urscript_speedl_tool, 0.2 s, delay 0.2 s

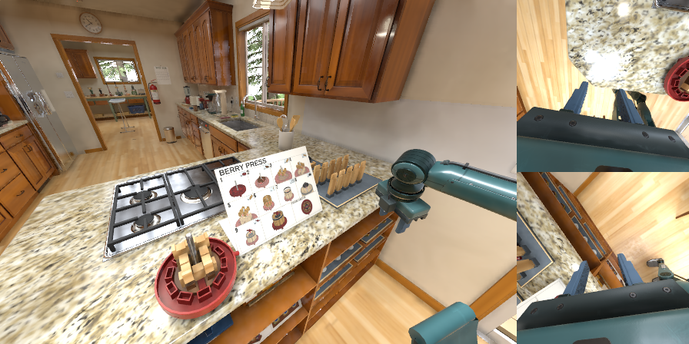R 394 368 379, 26 95 19, 18 15 -97, 52. L -512 256 106, -1 100 -1, 89 1 45, 52. Base. Camera 527, 0 48 88, 100 0 0

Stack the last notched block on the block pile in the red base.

speedl(in_tool([0.244, -0.034, 0.054, -0.35, 0.11, 0.40]), a=5) # right
rq_move(134) # right
speedl(in_tool([0.000, 0.000, 0.000, 0.00, 0.00, 0.00]), a=5) # left
rq_move(134) # left
set_base([0.000, 0.000, 0.00])
